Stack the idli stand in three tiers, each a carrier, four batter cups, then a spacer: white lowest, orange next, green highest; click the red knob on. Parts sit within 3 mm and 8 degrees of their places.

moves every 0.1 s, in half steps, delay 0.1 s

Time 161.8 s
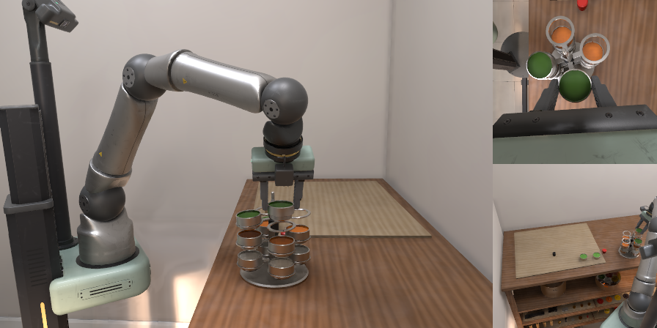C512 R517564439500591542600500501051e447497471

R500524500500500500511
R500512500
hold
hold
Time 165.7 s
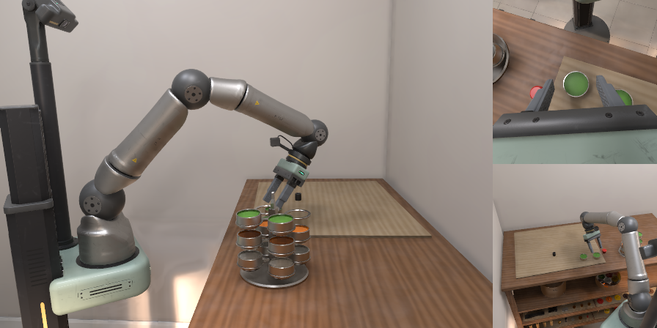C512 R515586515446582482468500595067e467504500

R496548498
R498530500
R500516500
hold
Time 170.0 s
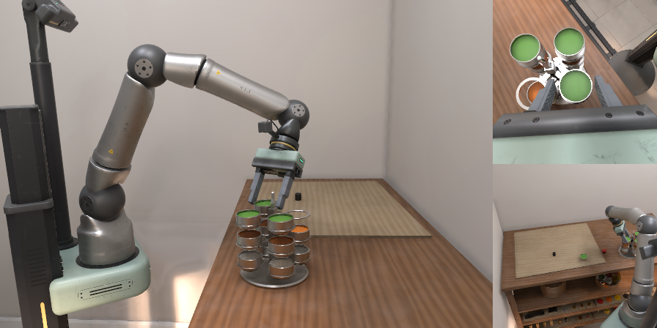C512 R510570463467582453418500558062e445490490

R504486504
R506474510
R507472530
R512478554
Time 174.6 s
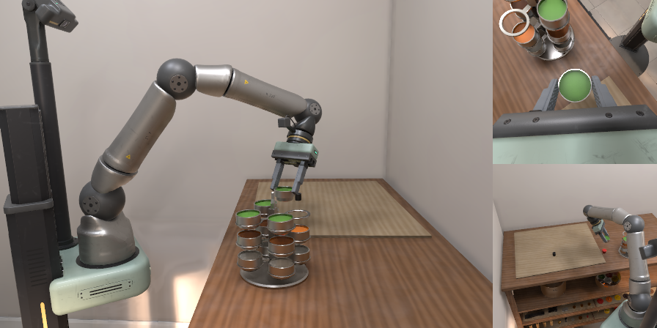C512 R524569492467582453418500558052e459498497

R510462384e487498460
R510464384
R508470392
R503478410
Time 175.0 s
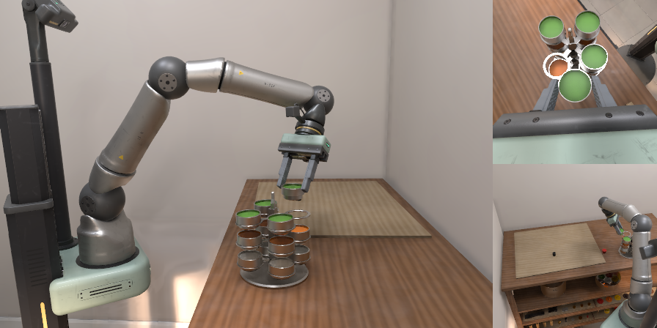C512 R526560463467582453419500558052e456498487

R500488436
R499494462
R499498484
hold
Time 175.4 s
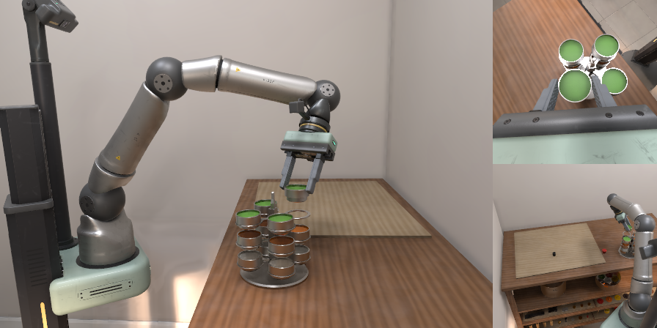C512 R526559453467582453418500558052e456498485

R500500500
hold
R500502500
R500514502
R500528502
R500536500
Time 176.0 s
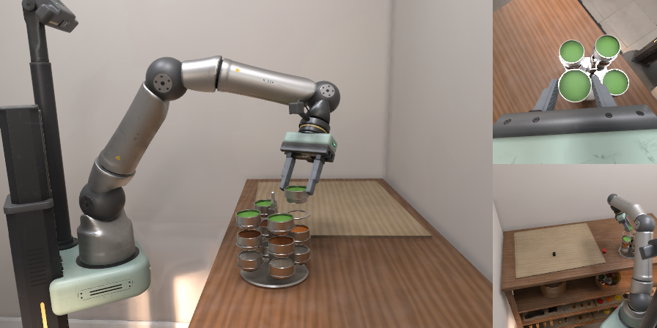C512 R526560453467582453418500558052e456498484

R500538500
R500534500
R500524500500500500510
R500512500
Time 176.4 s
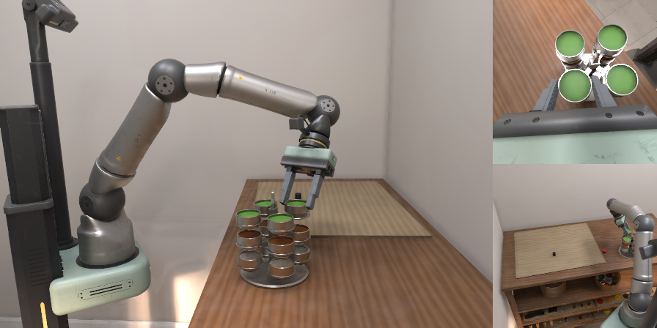C512 R526568453467582453418500558052e457499484

R500504500
hold
hold
hold
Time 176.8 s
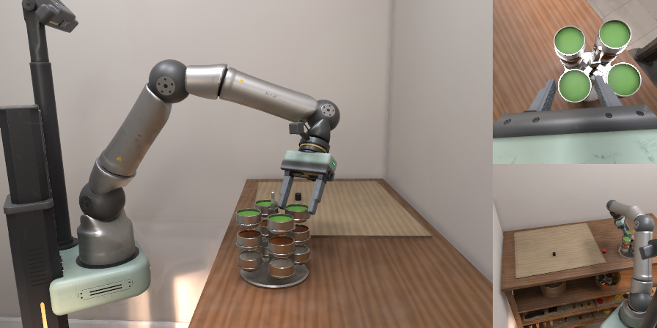C512 R526570453467582453418500558062e458500484

R502486502
R504474510
R507470528500496500500
R512472548500490500500
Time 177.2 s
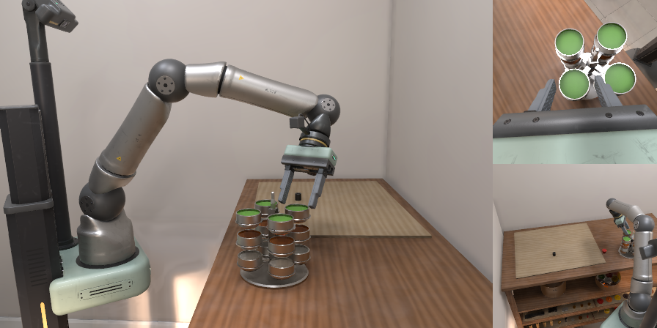C512 R526566455467582453418500557062e457499484

R515486575500484500500e497494522
R514504597500478500475e501494526
R514516609500476500500
R512520611500474500500
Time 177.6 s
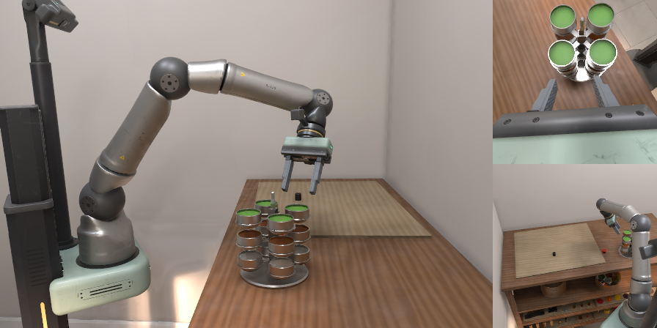C512 R530564473474582449411500546042e457498489

R514522611500474500500
R514522611500474500500
R514524611502474500500
R514524611502474500500
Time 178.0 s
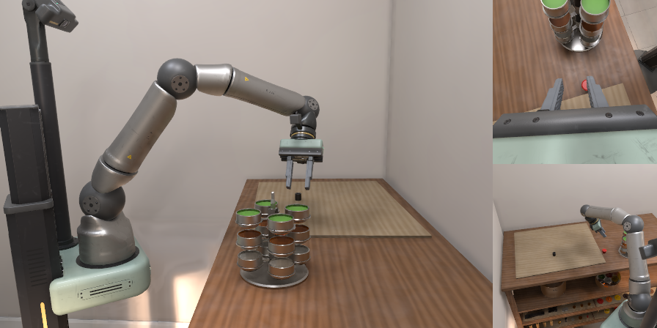C512 R533569498485582444404500526037e459498498

R514522611500474500500
R514522611500474500500e527522539
R514522613500474500500e529526539
R514522611500474500500
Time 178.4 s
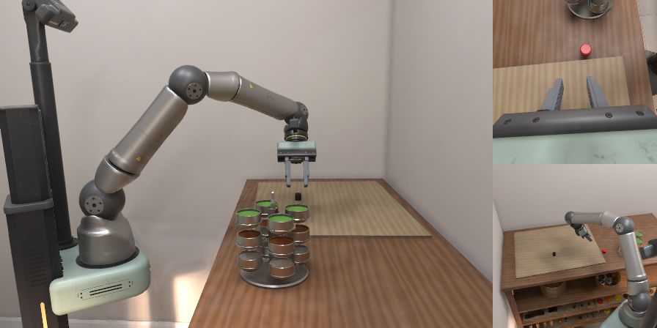C512 R536574523496582443400500506037e464502507

R514522611500474500500
R514522611502474500500
R514522613502474500500
R514522611500474498500
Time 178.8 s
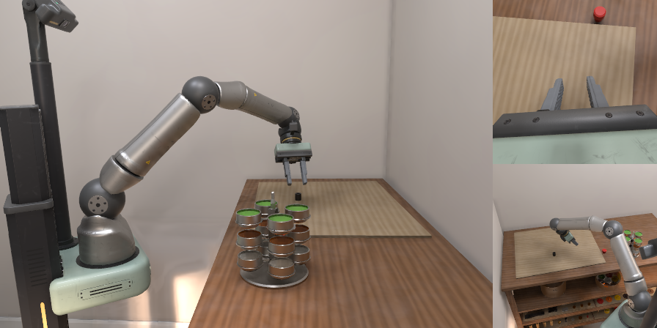C512 R539579548507582443401499486037e470508519

R514522611500474498500
R514522609500474500500
R512520599500478500500e514550559
R509516582500480500500
